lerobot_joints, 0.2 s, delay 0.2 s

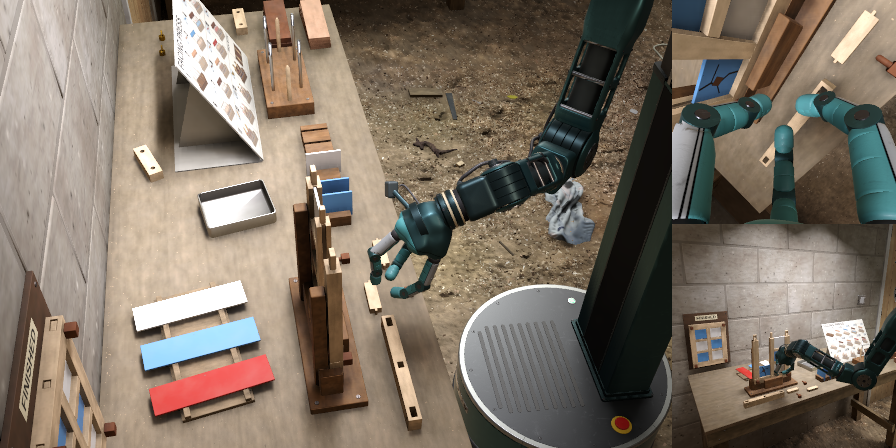R joints -47 16 101 -44 -62 -136, 509 294 945, 48 6 -87, -87 -7 -48, 26, tips 0 -22 153, 18 10 152, -18 11 153. Torso joints 713. Base. Camera 662 1165 1926, -6 -72 -70, -100 9 -2
{"j1.pos": -47.0, "j2.pos": 15.5, "j3.pos": 100.6, "j4.pos": -44.4, "j5.pos": -62.0, "j6.pos": -136.2, "grip.pos": 17, "thumb_x.pos": 0.0, "thumb_y.pos": -21.6, "thumb_z.pos": 152.7, "index_x.pos": 18.1, "index_y.pos": 10.5, "index_z.pos": 152.2, "middle_x.pos": -18.3, "middle_y.pos": 10.5, "middle_z.pos": 152.7, "t1.pos": 713.3, "forward.pos": 0.0, "left.pos": 0.0, "turn_left.pos": 0.0}

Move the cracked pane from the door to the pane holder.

{"j1.pos": -46.0, "j2.pos": 27.3, "j3.pos": 83.4, "j4.pos": -49.7, "j5.pos": -55.9, "j6.pos": -131.2, "grip.pos": 18, "thumb_x.pos": 0.0, "thumb_y.pos": -21.9, "thumb_z.pos": 152.8, "index_x.pos": 18.5, "index_y.pos": 10.6, "index_z.pos": 152.7, "middle_x.pos": -18.4, "middle_y.pos": 10.9, "middle_z.pos": 153.0, "t1.pos": 713.3, "forward.pos": 0.0, "left.pos": 0.0, "turn_left.pos": 0.0}
